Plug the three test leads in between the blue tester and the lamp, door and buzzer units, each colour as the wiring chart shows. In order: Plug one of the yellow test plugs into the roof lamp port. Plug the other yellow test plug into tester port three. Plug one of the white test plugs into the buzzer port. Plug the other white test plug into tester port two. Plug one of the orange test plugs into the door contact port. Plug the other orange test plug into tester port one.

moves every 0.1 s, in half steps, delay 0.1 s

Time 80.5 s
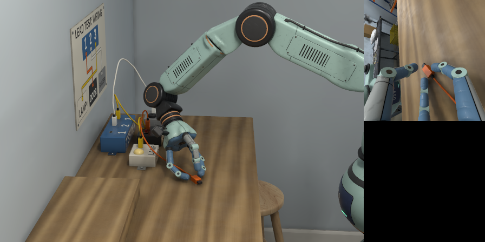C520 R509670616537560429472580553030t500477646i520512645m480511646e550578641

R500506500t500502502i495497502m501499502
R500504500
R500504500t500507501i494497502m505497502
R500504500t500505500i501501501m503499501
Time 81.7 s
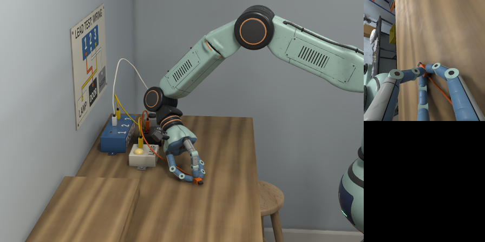C520 R509673616537560429472580553009t500492643i513504646m485504646e549580641

hold
R499482502502500505500
R497462503504498511500
R489444510508494521500
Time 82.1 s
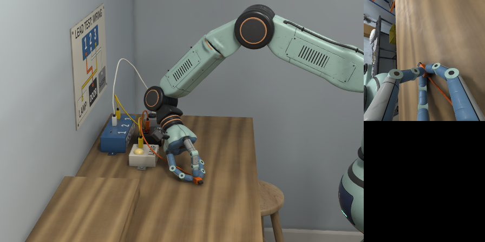C520 R509670616535562430469578554009t500492643i513503645m485504645e551575641

R477436520512490532500
R463438533517486541500m513498494
R450446541519484546500
R446450546520484547500i488498494
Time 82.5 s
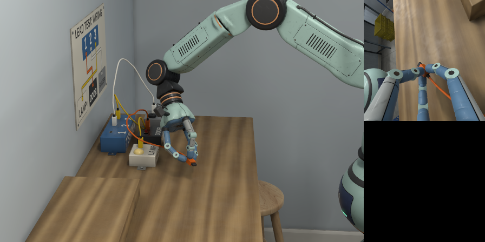C520 R504659621525574438450565557009t500491643i513503645m485504645e557565639

R445452547523482546500
R446454546526482545500
R445452547527480546500
R445456547528480544500
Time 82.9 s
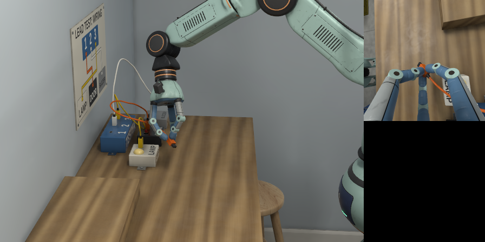C520 R490647632501590456422528556009t500492643i513503645m485504645e565555637

R442462550529480542500
R441474552531480538500
R437482557533478537500
R437490557533480537500
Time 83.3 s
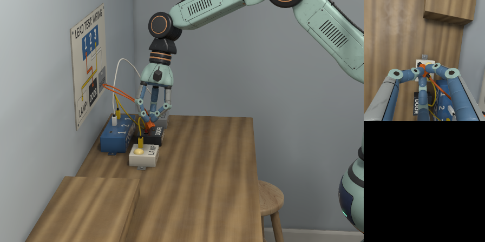C520 R478640643481594472412496546009t500492643i513503645m485504645e567552637

R436496558534480536500
R437500561537480535500
R438504559536482532500
R442516564531486528500
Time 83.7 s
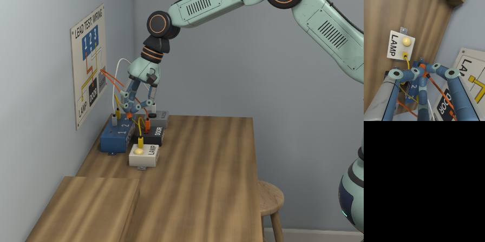C520 R463638656459591491411462526009t500492643i513503645m485504645e567553637

R450530565526490521500
R463546556518494513500i487498494
R477552536510496507500
R490548517
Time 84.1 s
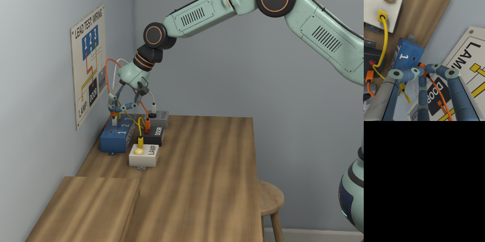C520 R451645671445583504417445509009t500492643i513503645m485504645e560561642

R497536507
R499520502
hold
hold
